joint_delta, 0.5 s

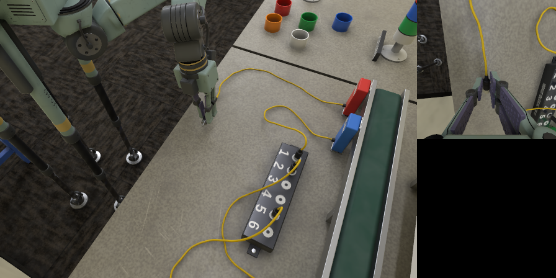R joints -36 105 70 123 77 92 -159, 591 -206 65, 17 -11 -98, 91 -36 20, 14. Torso joints 570. Camera 633 -666 634, -5 55 -83, 100 6 -1

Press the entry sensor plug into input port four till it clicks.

R592585524471590530591486 T499
